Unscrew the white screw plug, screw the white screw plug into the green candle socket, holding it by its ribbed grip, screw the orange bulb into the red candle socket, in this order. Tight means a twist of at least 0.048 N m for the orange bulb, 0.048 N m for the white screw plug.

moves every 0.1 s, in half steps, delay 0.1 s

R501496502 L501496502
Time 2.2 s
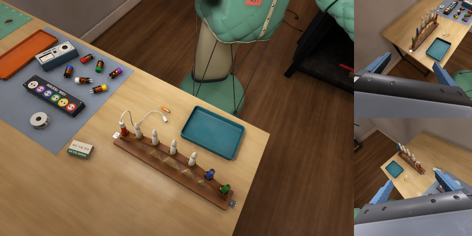C560 R450570375537563432410505456110e411594523 L608588296425562480497528596110e722631375

hold
R502500499
R504508495504500499500e491502479
R503514488506502500500e487510465
R503520480508504500500e484512454
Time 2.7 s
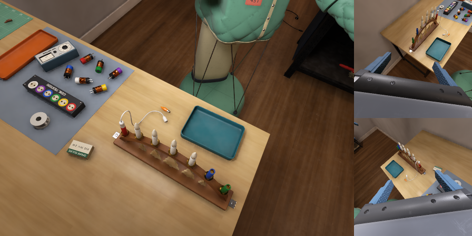C560 R450571374537564433410506456110e411594521 L608588296425562480497528596110e722631375

R503526474512504501500e482508447 L501498502
R505530468515504500500e480508438
R508534463516504500500e477514425
R510536457516506500500e478518417
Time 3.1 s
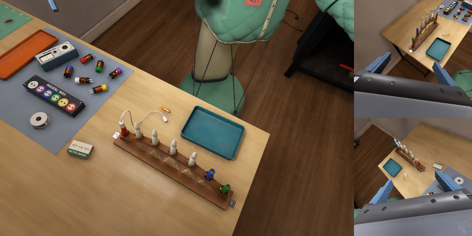C560 R450577367535570438409510460110e407597512 L608588295425563480497528596110e722631375

R511540453518508503500e481512414
R513542452519510505500e482512408
R519542447521510506500e483512398
R522536444521512508500e485510390
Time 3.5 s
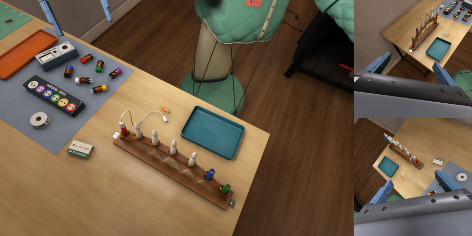C560 R452587357531579446407514467110e403601496 L608588295425563480497528596110e722632374

R523536446518512509500e490508393
R526532445518514511500e494504388
R528530445517516513500e500496390
R530524446515516514500e503492391
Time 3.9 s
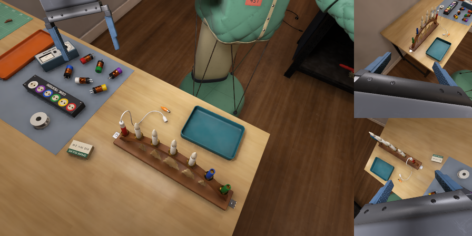C560 R457595344521587456403512478110e400603475 L608588296425563480497528596110e722631375

R529520448513516514500e507492394
R528514452512516516500e510492397
R529510456510516517500e515488402
R530506461508514517500
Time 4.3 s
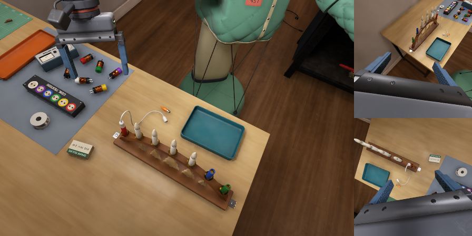C560 R462600333507593463401503490110e401601455 L608588295425563480497528596110e722631375

R529502464504514514500
R526498468503514513500
R522498473503512513500
R519496478501510511500
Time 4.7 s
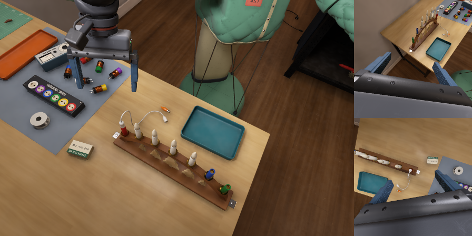C560 R467601325494594467400493500110e404599440 L608588295425563480497528596110e722631375

R515496483502508509500e514486456
R511494491500506506500
R507494496499504504500
hold
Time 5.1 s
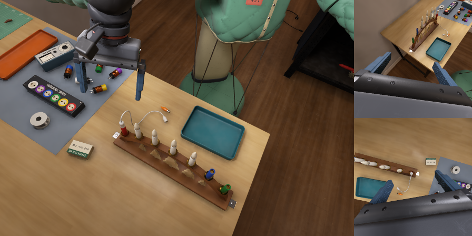C560 R470600321487594469401488505110e406596432 L608588295425562480497528596110e722630375

R504496501
hold
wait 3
R501494504
R503492505
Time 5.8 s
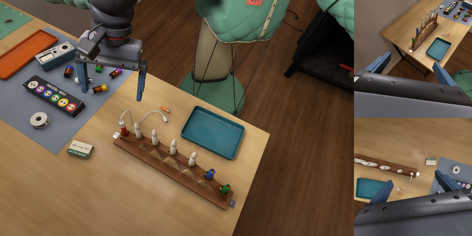C560 R470600321486594468401487506110e406597431 L608588296425562480497528596110e722631375

R503492505
hold
hold
R501496502500500500460
R501496502500500500460
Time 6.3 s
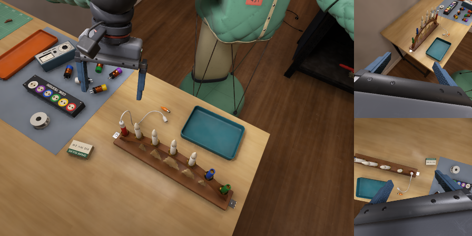C560 R470600321486594468401487506110e406596431 L608588296425563480497528596110e722631375

R503496503500500500460
R503496503500500500460
R501496502500500500466
hold
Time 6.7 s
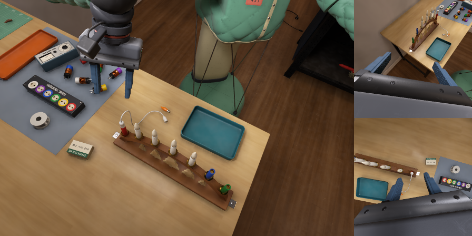C560 R470600321486594468401488506045e406596431 L608588296425563480497528596110e722631375

R501498502
R501508502500506500500
R501522502501514498500
R501542502502524494500
